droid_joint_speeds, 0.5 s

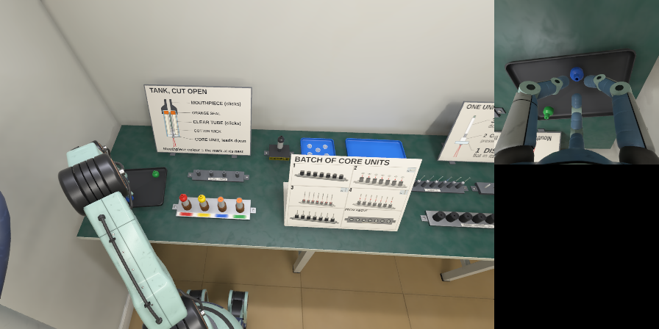R joints -37 36 88 -8 48 -16, 418 339 63, -1 0 -100, 52 86 -1, 28, tips 0 -22 146, 19 11 147, -19 11 147. Torso joints 218. Base. Camera -42 -171 996, 54 3 -84, 3 -100 -2

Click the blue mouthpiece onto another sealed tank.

[0.00, 0.02, 0.00, 0.00, -0.03, 0.00, 0.80, 0.000, 0.000, 0.000, 0.000, 0.000, 0.000, 0.000, 0.000, 0.000, 0.000, 0.000, 0.000, 0.000]
